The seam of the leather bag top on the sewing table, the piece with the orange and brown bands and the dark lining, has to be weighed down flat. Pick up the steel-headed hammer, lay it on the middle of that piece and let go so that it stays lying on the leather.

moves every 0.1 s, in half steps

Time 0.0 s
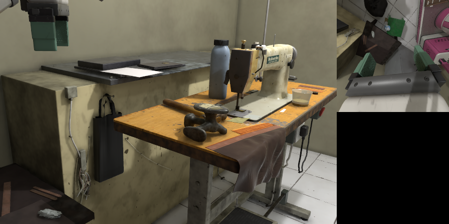C517 R440515401500600499509499400094e437475379

R502498499
R512498508500504500500
R527502522501508502500
R549506544503514500500
R568512563502520499500
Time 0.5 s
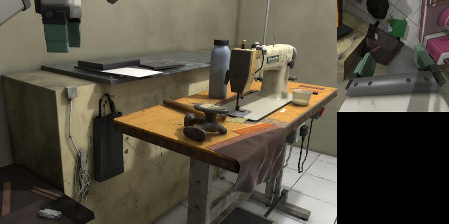C517 R447516407500600500502500400094e442476383

R583514576500526500500
R588514580500528500500
R588516580500528500500
R587518578500526500500
R587518578500526500500
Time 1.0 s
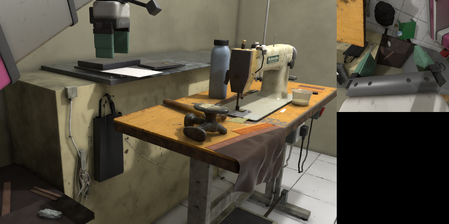C517 R468521428500600500479500402094e460479403

R587518578502526499500
R587518578502526499500
R585522580500526500500
R585522580500528500500
R585524580502528499500
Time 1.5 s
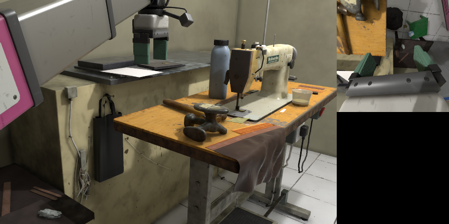C517 R489527448500600500456500410094e480483423

R586524577502526499500
R586526577500526500500
R584528578500526500500
R586530577500528500500
R581534575502526499500
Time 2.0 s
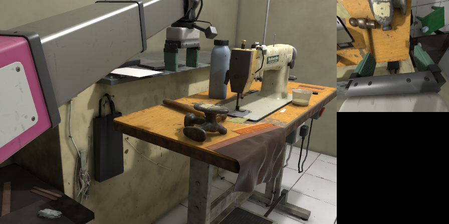C517 R510535468500600499437500423094e500489443

R581540575502526499500
R579544572502526499500
R576552569501528502500
R564556558501524502500
R551558546500520500500
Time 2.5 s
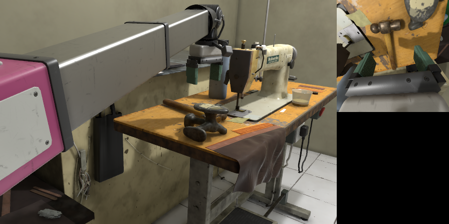C517 R528548485500600500421500438094e517500461

R531550526500512500500
R516536512
R505520503
hold
R500498497
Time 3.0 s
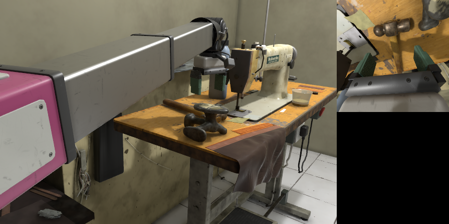C517 R531556488500600500419500441094e522508465

R500496497
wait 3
R500494497
hold
R500494497
hold
hold
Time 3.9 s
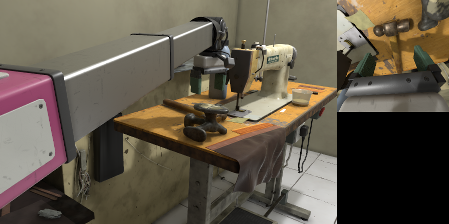C517 R531555487500600500419500441094e521508464

R502500499500500500470
R497514503
R494534505
R492562507
R495580504
